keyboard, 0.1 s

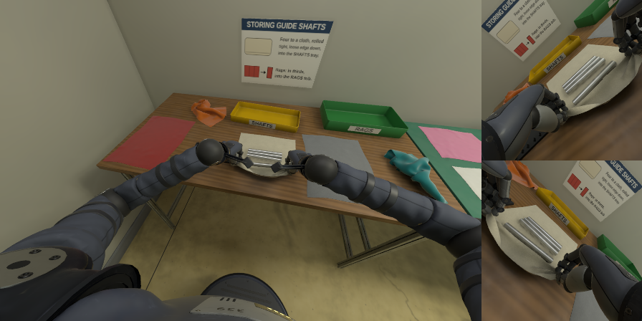R 185 481 381, 1 99 16, 4 -16 99, 0, tips 17 47 121, 23 57 125, 4 54 124, -12 51 122, -27 53 109. L -17 481 424, 6 99 15, -37 16 -91, 0, tips 17 -46 122, 22 -58 125, 4 -54 124, -13 -52 122, -27 -54 110. Base. Head 12 48. Camera 1365, 0 74 67, 100 0 0

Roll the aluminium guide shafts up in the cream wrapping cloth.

L> ring 0 1 0 little 0 1 0
